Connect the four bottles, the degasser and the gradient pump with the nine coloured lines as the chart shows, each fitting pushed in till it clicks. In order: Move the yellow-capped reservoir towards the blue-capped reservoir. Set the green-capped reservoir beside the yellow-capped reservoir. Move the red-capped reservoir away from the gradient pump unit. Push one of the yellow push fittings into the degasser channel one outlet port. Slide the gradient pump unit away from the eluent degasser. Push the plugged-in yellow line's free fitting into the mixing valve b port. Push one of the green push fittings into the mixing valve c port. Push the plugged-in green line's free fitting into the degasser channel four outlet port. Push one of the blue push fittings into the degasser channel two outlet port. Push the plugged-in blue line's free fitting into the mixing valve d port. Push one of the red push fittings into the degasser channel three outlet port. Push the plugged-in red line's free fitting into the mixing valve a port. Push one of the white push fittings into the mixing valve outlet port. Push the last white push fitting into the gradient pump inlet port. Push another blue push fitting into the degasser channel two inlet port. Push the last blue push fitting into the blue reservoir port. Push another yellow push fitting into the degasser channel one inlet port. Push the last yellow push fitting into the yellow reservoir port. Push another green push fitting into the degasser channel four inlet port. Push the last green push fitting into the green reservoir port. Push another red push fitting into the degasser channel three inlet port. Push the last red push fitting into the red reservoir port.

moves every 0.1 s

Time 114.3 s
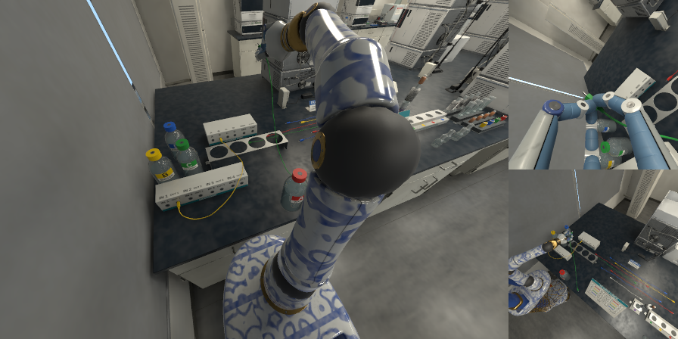C549 R503543418458536584516593468000t500497638i510501643m490503643e526531284

R465563527496493498500
R467565526496492497500e525512537
R467567525496491497500e525516543
R469567524497490498500e521520546
R469568523497490497500e516524549
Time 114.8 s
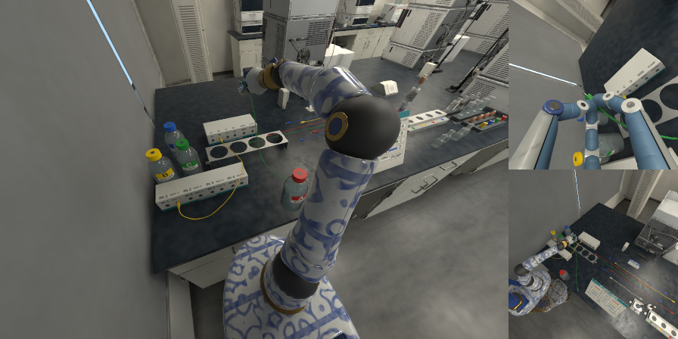C549 R485577431447543573526590465000t500497638i510501643m490503643e537538304

R470566522496490497500
R472561521496491497500
R476556519497492497500
R478551517498493498500
R481546515498493498500
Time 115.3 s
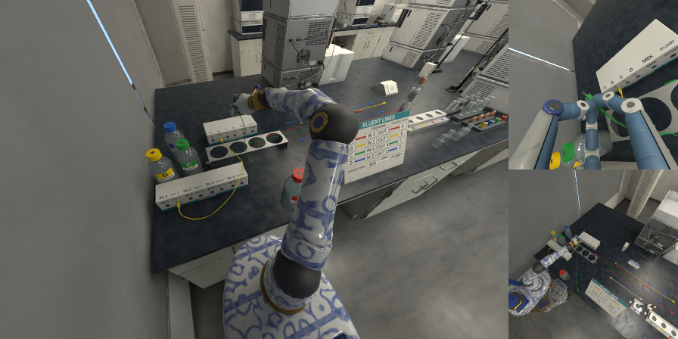C549 R471607440439550561535586464000t500497638i510501643m490503643e540553327

R483542514498494498500
R485537512498495498500
R487532509498496498500
R489527507499496499500
R491522507500497499500
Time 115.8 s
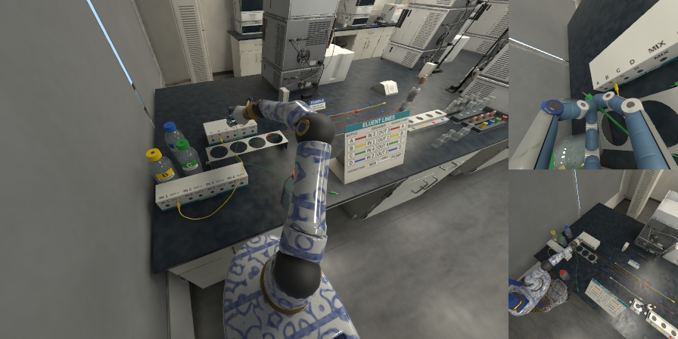C549 R464625445436554554541584465000t500497638i510501643m490503643e536565339

R494516505
R496511503
R498505501500500500500
hold
R500500500
hold
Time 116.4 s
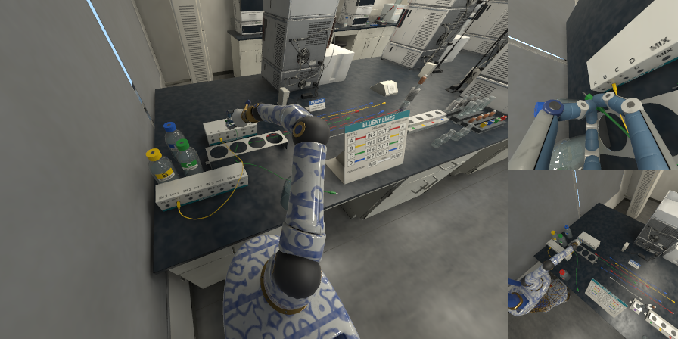C549 R463629447435554554542584466000t500497638i510501643m490503643e535569342

R499501499
R495507494
R490515488
R484525480
R480532476499501499500
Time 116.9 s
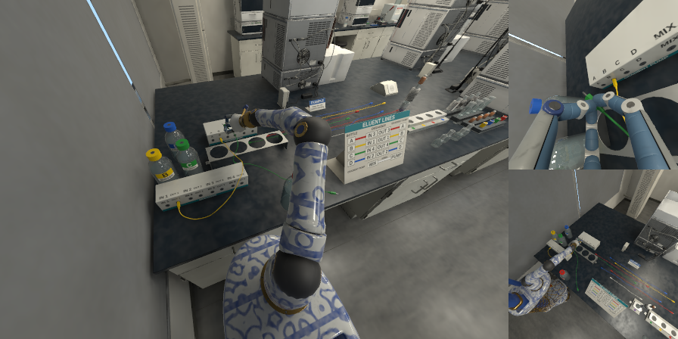C549 R459635442436554554542584466000t500497638i510501643m490503643e536570342

R483530480495508496500
R488523486492515492500
R494513493491517491500
R498505499491516492500
R501502503492516494500
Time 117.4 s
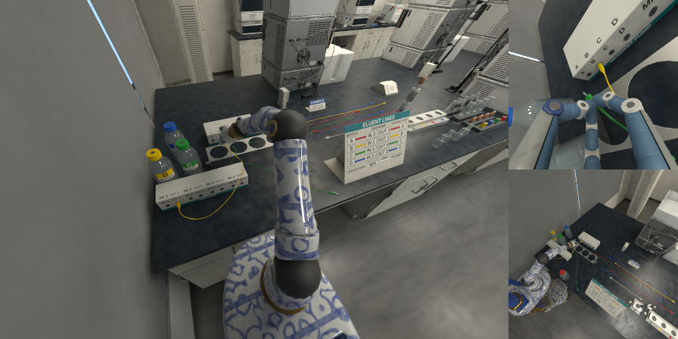C549 R454646436452566558542575449000t500497638i510501643m490503643e515562337

R501501504492516494500
R501502506491516494500
R501503510490516494500
R503507522491515494500
R505512534493512495500
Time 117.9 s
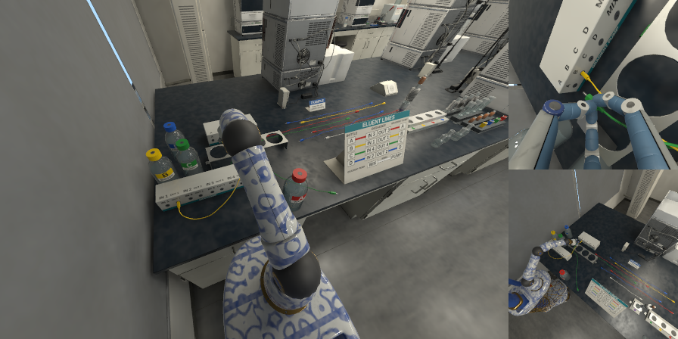C549 R456649442477580556530560426000t500497638i510501643m490503643e488568334

R505520538496507497500
R504525536499503499500
R501525527
R500523518
R499517511
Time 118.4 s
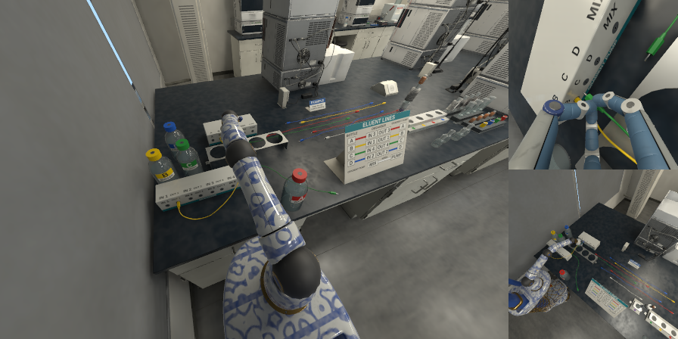C549 R457661457483583554527556422000t500497638i510501643m490503643e488593346

R500512506
R499505503
hold
R500500500
hold
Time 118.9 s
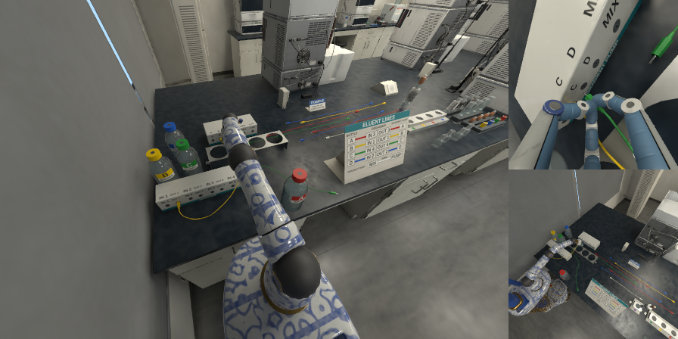C549 R457664459483582554526557422000t500497638i510501643m490503643e488598347

hold
hold
R500501502501501500500
R501503503502503500500
R501505504502503501500
R501505504502503501500
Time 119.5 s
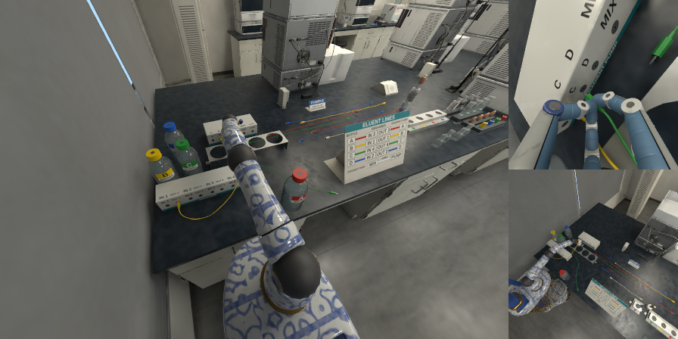C549 R457666460484581556524559423000t500497638i510501643m490503643e488598347

R500505504
R499504503
R499503503
R498502502e497511502
R498502502502500500500t500514492i468486473m530486474e495504499
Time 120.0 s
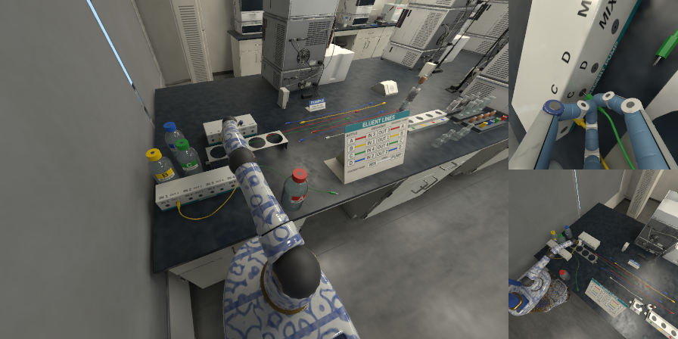C549 R457668461484581557522559423000t500497638i510501643m490503643e488603348

R499501502503500501500e495498498
R500500502e500497499
Rt500514491i467485472m531485473e500500499
hold
hold
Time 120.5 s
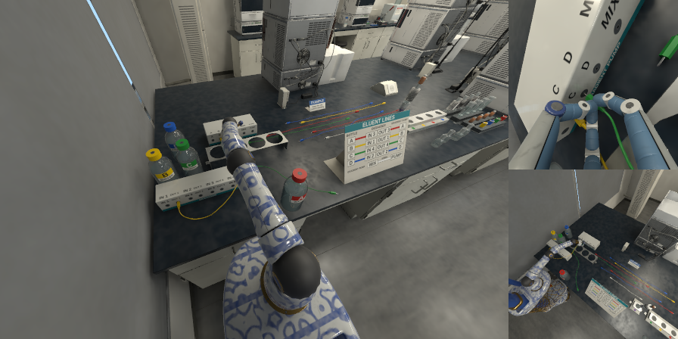C549 R457668462484579559522562424000t500499639i510502644m490503644e486603348

R500501502502500500500t500514490i467485470m532484472
R499502503504500501500
R499502503504500502500
R499501504504500502500
R498501505503500501500
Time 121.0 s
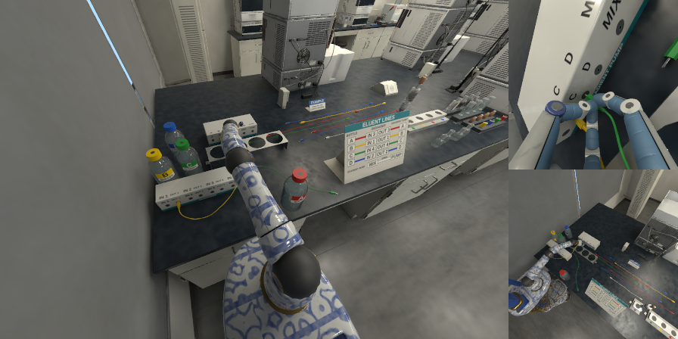C549 R456668463482575563520566428000t500499639i510502644m490504644e486601347

R497501507
R497501508
R497501508
hold
R499501505
